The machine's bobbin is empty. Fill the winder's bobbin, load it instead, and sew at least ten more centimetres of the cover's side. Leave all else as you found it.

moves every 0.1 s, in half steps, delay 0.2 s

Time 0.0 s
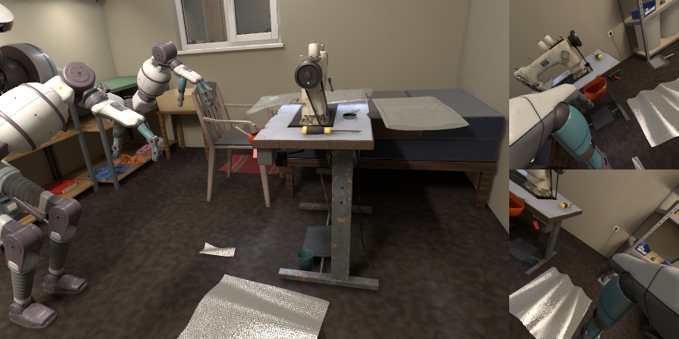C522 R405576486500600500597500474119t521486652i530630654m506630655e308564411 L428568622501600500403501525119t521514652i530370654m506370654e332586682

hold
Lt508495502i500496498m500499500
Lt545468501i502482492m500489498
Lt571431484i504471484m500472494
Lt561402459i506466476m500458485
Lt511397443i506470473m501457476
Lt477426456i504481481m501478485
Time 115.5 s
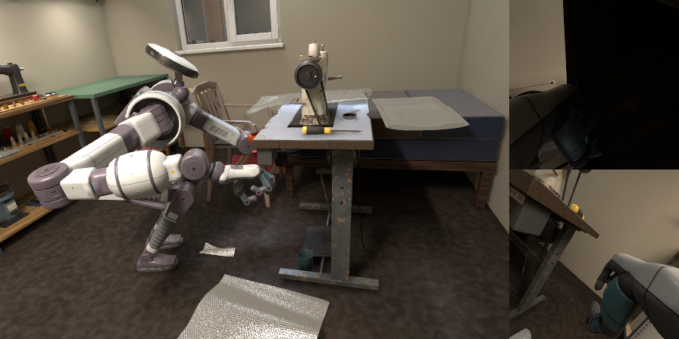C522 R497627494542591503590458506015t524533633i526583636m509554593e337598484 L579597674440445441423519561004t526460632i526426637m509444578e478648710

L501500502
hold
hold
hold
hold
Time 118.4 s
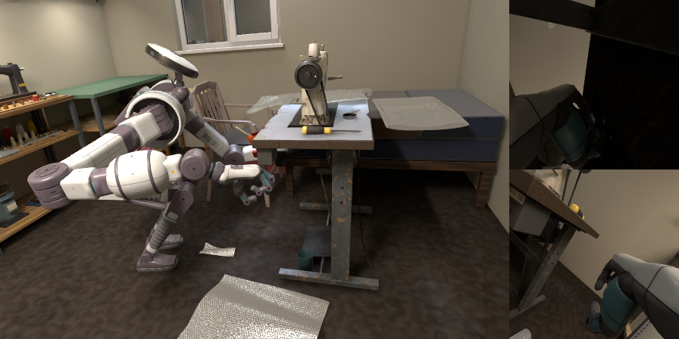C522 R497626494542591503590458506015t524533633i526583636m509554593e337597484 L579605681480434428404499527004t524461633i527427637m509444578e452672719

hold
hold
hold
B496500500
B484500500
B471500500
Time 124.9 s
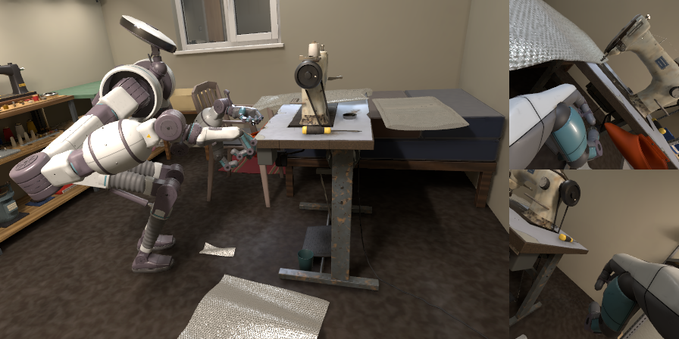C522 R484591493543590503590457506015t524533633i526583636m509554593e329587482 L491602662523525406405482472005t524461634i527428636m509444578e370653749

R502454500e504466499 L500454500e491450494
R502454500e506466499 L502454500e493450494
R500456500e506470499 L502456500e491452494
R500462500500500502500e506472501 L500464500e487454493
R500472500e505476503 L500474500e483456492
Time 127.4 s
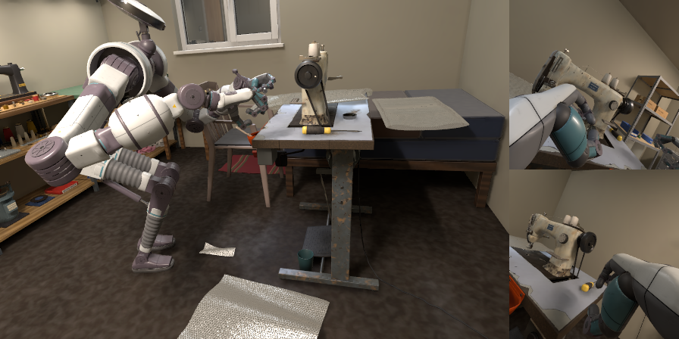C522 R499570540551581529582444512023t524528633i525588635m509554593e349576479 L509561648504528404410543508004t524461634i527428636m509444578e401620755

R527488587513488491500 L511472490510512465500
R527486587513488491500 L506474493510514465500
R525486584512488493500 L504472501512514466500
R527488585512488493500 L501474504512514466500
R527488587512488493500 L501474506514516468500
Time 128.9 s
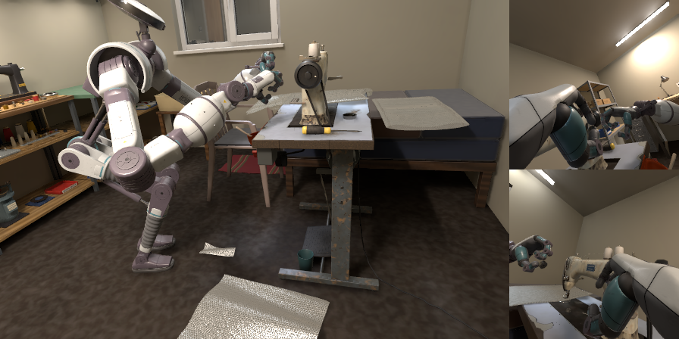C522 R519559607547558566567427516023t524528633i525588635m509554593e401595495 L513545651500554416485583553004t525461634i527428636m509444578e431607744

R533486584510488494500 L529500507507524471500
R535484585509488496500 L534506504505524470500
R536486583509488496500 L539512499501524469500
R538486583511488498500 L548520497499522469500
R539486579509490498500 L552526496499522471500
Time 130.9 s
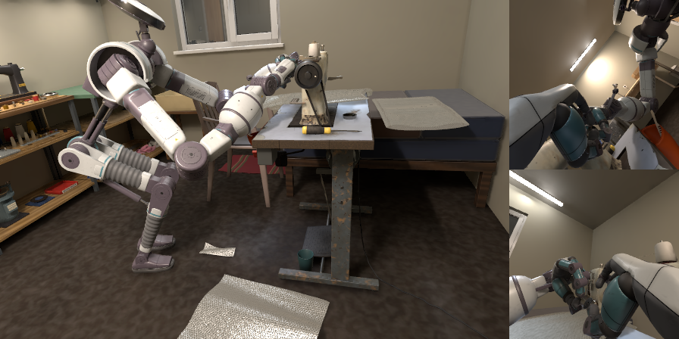C522 R540551649537545581560422516023t524528633i525588635m509554593e436603527 L531552652498556417542576550004t524461634i527428636m509444578e452591728

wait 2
R502498500
R501498502
R501498504
R499498506
R501496506
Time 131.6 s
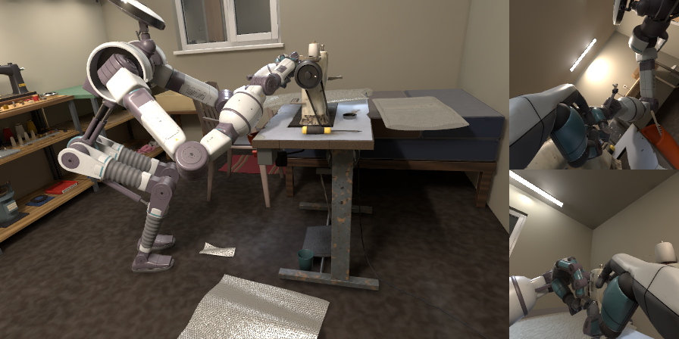C522 R540551650537545581560422516023t524528633i525588635m509554593e436603528 L531552652498556417542576550004t524461634i527428636m509444578e452591728

R501496504
R500500500
R499502498t501499501
hold
hold
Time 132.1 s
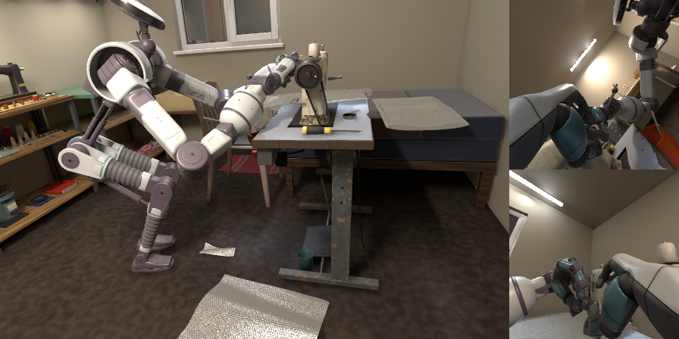C522 R540551650537545581560422516023t524528633i525588635m509554593e436603528 L531552652498556417542576550004t524461634i527427636m509444578e452591728

hold
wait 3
R501498502
R501498504
R500500500
hold
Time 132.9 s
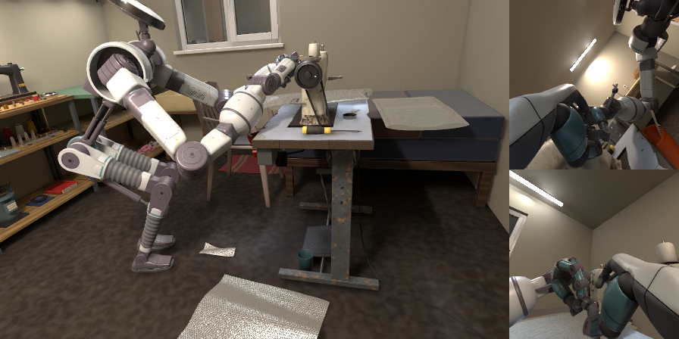C522 R540550650537545581560422516024t524527634i525588635m509554593e437603529 L531551652498556417542576550004t524461633i527427636m509444578e452591728

hold
hold
Rt500501499
hold
hold
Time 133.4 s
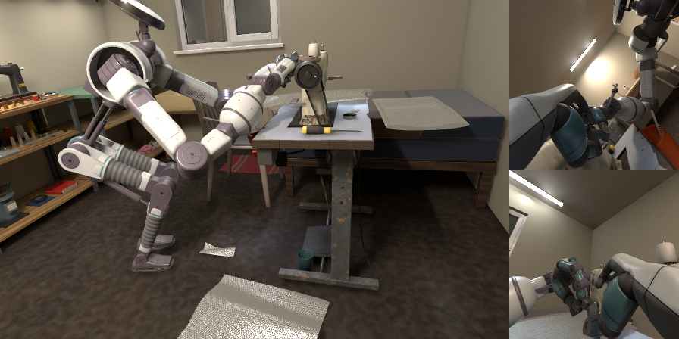C522 R540551650537545581560422516024t524527634i525588635m509554593e436603528 L531552652498556417542576550004t524461633i527427636m509444578e452591728

hold
R500500502
R501498504
R501496506
R500500498t501499501
hold
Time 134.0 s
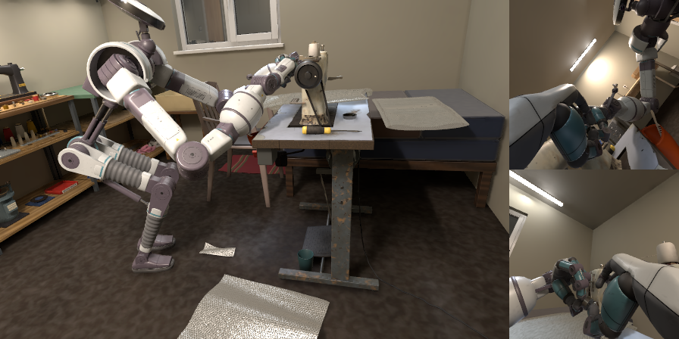C522 R540550651537545581560422516023t523528633i525588635m509554593e437603529 L531551652498556417542576550004t524461633i527427636m509444578e452591728

hold
hold
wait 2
R500500502
hold
R500500500
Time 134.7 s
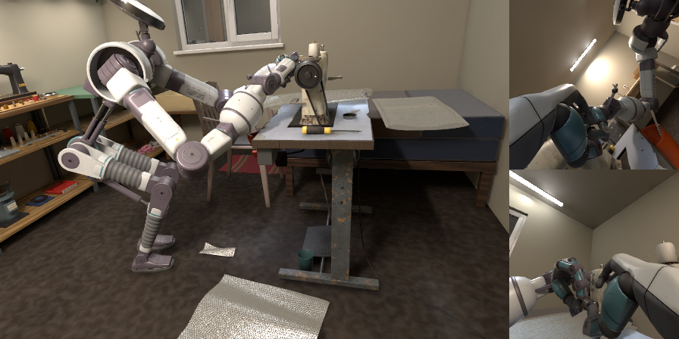C522 R540551650537545581560422516023t524527633i525588635m509554593e436603528 L531552652498556417542576550004t524461633i527427637m509444578e452591728

hold
hold
Lt501490496i502510494
hold
Rt500501500
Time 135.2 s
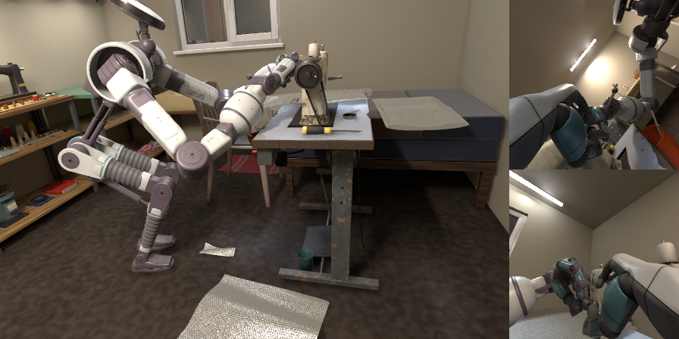C522 R540551650537545581560422516024t524527634i525588635m509554593e436603528 L531551652498556417542576550004t524461633i527427636m509444578e452591728

hold
Rt500501499
R498496500
R499494498
R499494498
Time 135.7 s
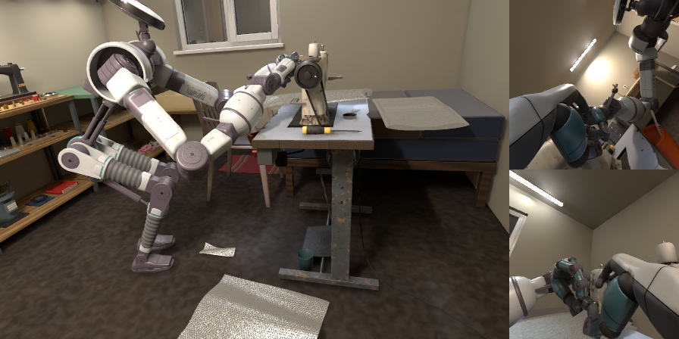C522 R540550650537545581560422516023t524528633i525588635m509554593e436603528 L531551652498556417542576550004t524461634i527428636m509444578e452591728

R500496498
Rt500499501
R500500498
hold
hold
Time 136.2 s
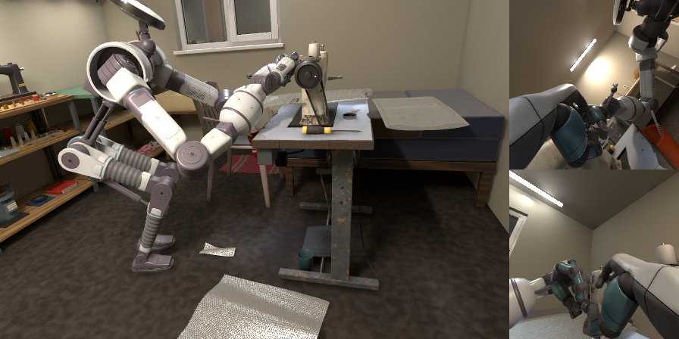C522 R540549650537545581560422516023t524528633i525588635m509554593e437603528 L531552652498556417542576550004t524461634i527428636m509444578e452591728

hold
R500498502
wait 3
R498498500
hold
hold
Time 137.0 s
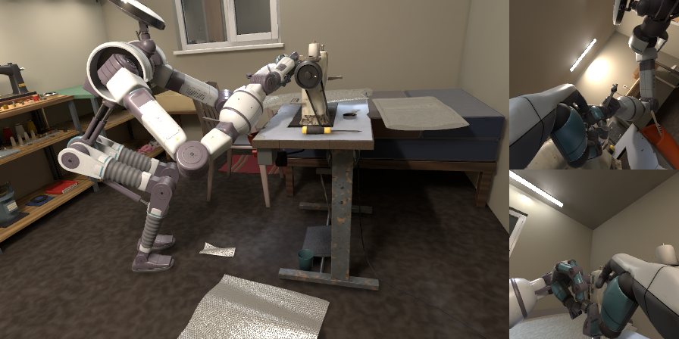C522 R539549650537545581560422516023t524527633i525588635m509554593e437603528 L531552652498556417542576550004t524461634i527428636m509444578e452591728

hold
R500498500
hold
hold
hold
R500498500
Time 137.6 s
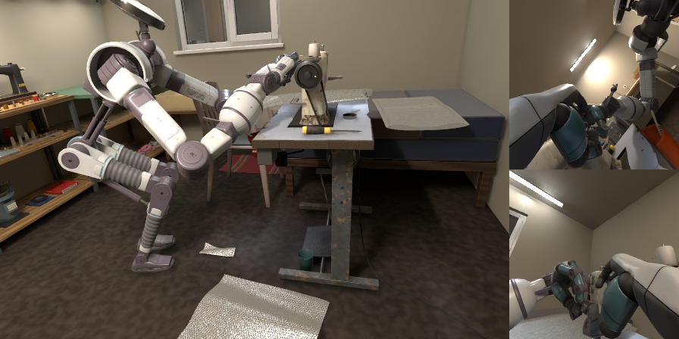C522 R539549650537545581560422516023t524527633i525588635m509554593e437603528 L531552652498556417542576550004t524461634i527428636m509444578e452591728

hold
R498496500
R498498500
hold
Rt501501499
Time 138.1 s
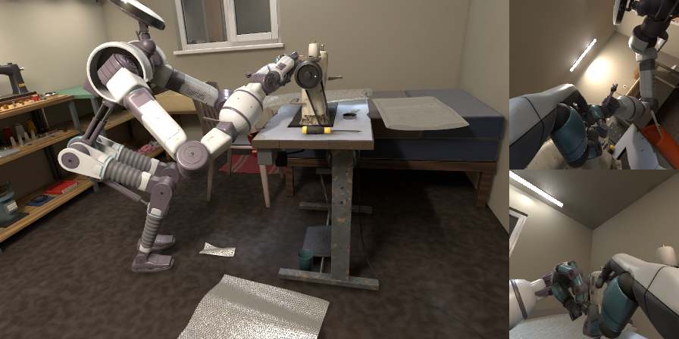C522 R539548650537545581560422516024t524527634i525588635m509554593e437603528 L531551652498556417542576550004t523461634i527428636m509444578e452591728

hold
hold
R500498500
R500496500
Rt501501499
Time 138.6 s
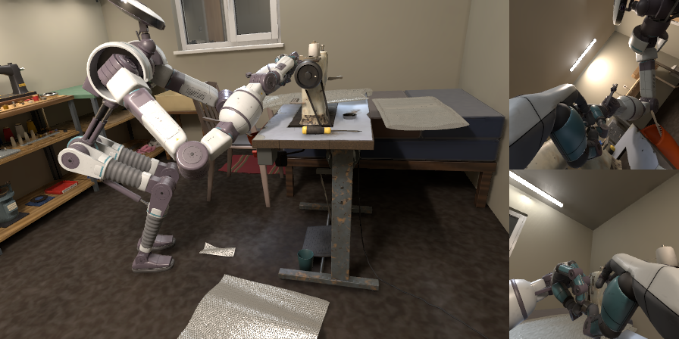C522 R539548650537545581560421516023t524527633i525588635m509554593e437603528 L531551652498556417542576550004t523461634i527428636m509444578e452591728

hold
hold
R498498500 Lt504490495i502509495
R498496500t502501499
hold
R499496498
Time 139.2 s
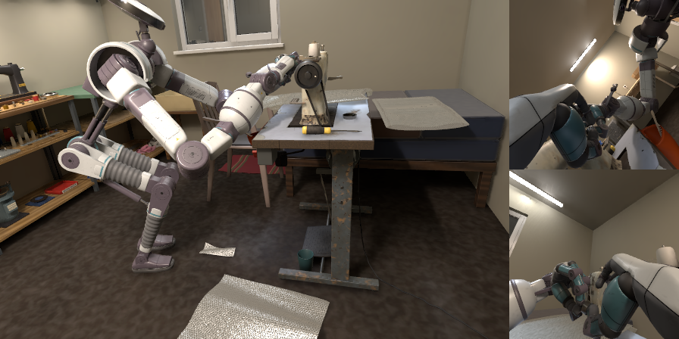C522 R539548650537545581560421516023t524527634i525588635m509554593e437603528 L531551652498556417542576550004t524461634i527427636m509444578e452591728

hold
hold
Rt502501498
hold
R499498498
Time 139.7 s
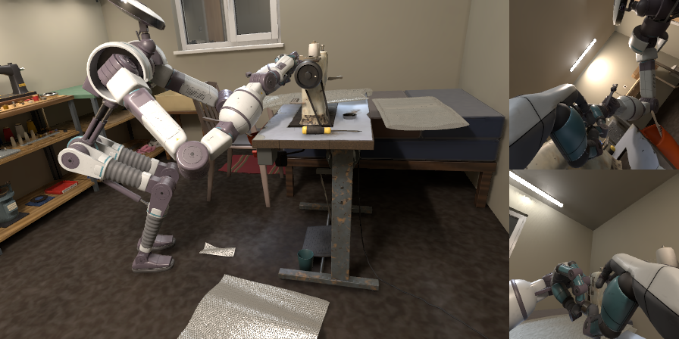C522 R539548650537545581560421516024t524527634i525588635m509554593e437603528 L531551652498556417542576550004t525460633i527427636m509444578e452591728

R497496495t502502498
hold
hold
R499498498
hold
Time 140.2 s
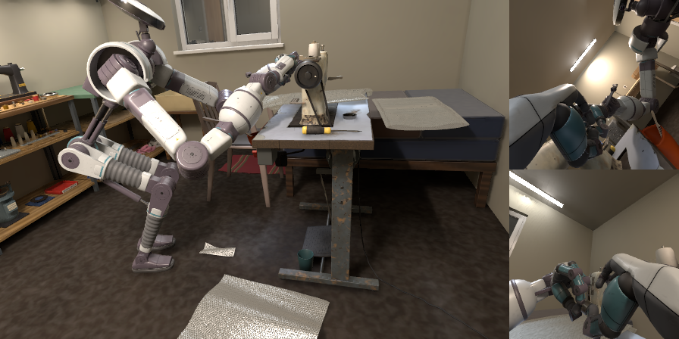C522 R539548649538545581560421516024t524527633i525588635m509554593e437603528 L531551651498556417542576550004t525460633i527426636m509444578e452591728

hold
R499496496t502502499
R497496495
hold
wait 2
R497496495
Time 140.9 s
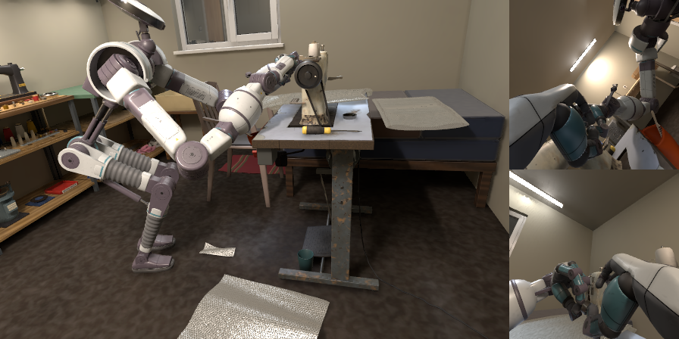C522 R539548649538545581560421516023t524527634i525588635m509554593e436603528 L531551651498556417542576550004t525460633i527426636m509444578e452591728

R498494493
Rt502502498 Lt500491496i501511495
Rt499500500 Lt499496500i500504500
Rt498499501 Lt498505504i499496504m500501504
Lt498502503i499499503m500501515
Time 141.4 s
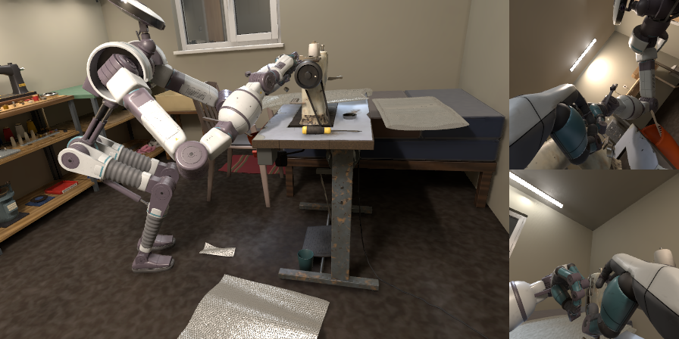C522 R538547648537545581560421516022t526529632i525588635m509554593e436602527 L531552652498556417542576550000t526452630i528435632m509444578e452591728

Lt499498502i500500502
R500500500 Lt500495500
Rt500499500 Lt500495500
Lt500498499i500503499
Lm500500496
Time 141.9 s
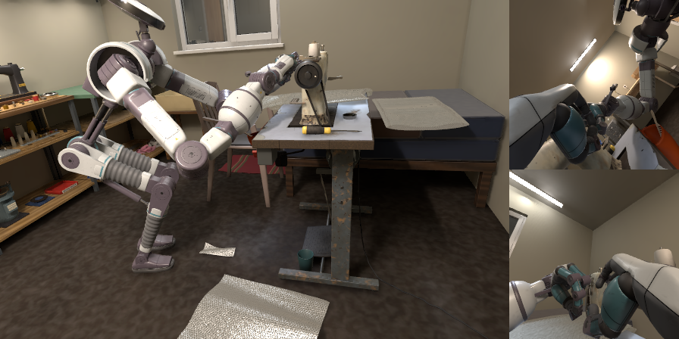C522 R538547648537545581560422516023t524528633i525588635m509554593e436602527 L531552652498556417542576550000t524452633i528434636m509445593e452591728

hold
Lm500500496
Lm500500496
hold
hold
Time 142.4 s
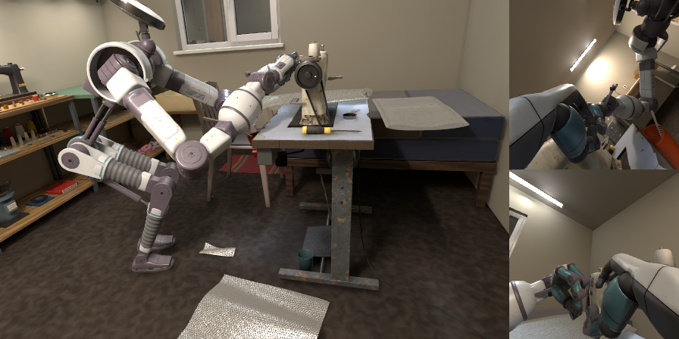C522 R538547648537545581560422516023t524528633i525588635m509554593e436602527 L531551652498556417542576550000t524452633i528435636m509445588e452591728

hold
hold
hold
hold
hold
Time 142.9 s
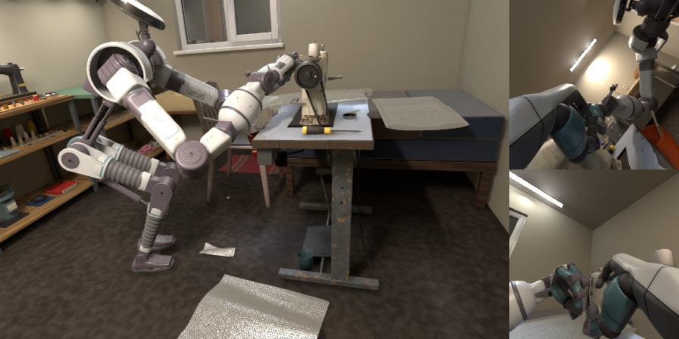C522 R538547648537545581560422516023t524528633i525588635m509554593e437602527 L531551652498556417542576550000t524452633i528435636m509445586e452591728

hold
R486506480498508501500t500501500i500499500 L492504500507502498500i500501499
R471512458495516505500t500504500i501495500 L484508500514502493500t501501499i500498499m500500501
R452516433489524510500t500505500 L471512499523504489500t500508502i499490500m500500503
R441516418484526515500i500496500 L461518499530506487500t500513502i498486500
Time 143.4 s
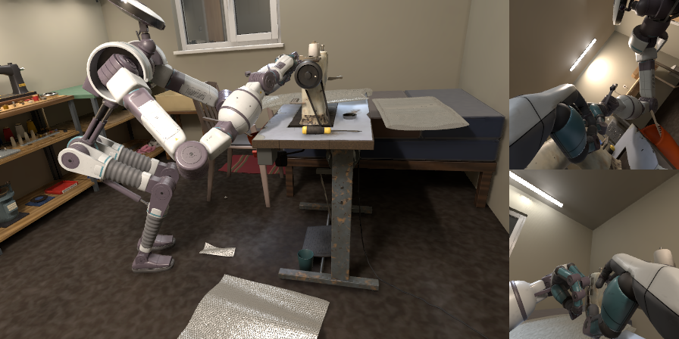C522 R537548646539546579561422515022t524528633i525588635m509554593e432606527 L530552652498558419543574552000t524452633i528435636m509445586e452591729

R438518407480526522500 L451524499532506485500t500512500i498486500m499500506
R441518404479524526500t500497500 L445530499534506486500
R445516403478518530500t500500499i500497499m500500499 L438536500534506488500
R450516402476512531500t500499500i500499500m500501500 L430540500532506487500
R454514399476506533500t500501500m500500501 L424546498532508487500
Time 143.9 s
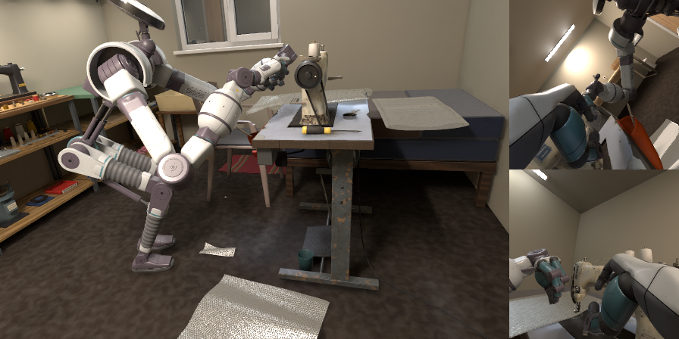C522 R523553624546563563575435510017t524531633i526583635m509554593e418607515 L519559652503577437553552567013t524466633i526418635m508445593e449590737

R457514397476502533500t500502500i500499500m500500499 L422548500532508485500e473504543
R457514395477498529500t500502500i500501500m499500500 L422548500532506487500
R455516395478496524500m499500500 L422548500532506487500
R450520398479498518500m500500501 L420550497534506488500
R447520403482500514500 L422548498532508487500
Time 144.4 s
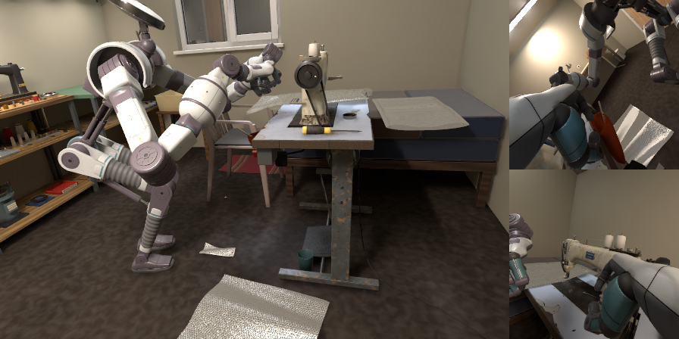C522 R511558598529583547589459518014t524534633i526582635m508554592e406585491 L500572653512591460561525575014t524466633i526418635m508445593e442592748

R451516420485500511500 L433540498527506490500
R460510443488500505500 L449530500520504493500e491486529
R478508470 L473518502e496482524
L491508502504502501500
R500502498
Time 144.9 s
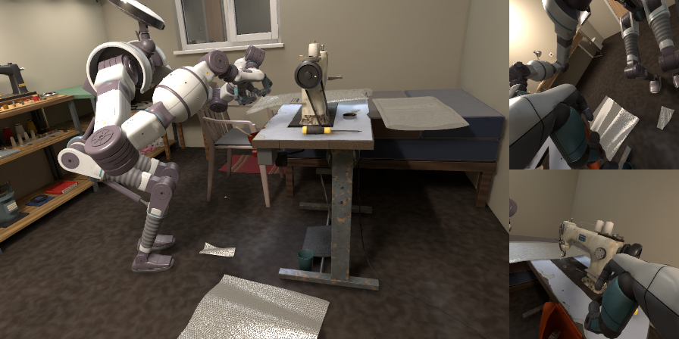C522 R499562578522591536592469522014t524534633i526582635m508554593e388570478 L484582654521596482566500575014t524466633i526418635m508445593e439590755

hold
hold
hold
hold
L500498500
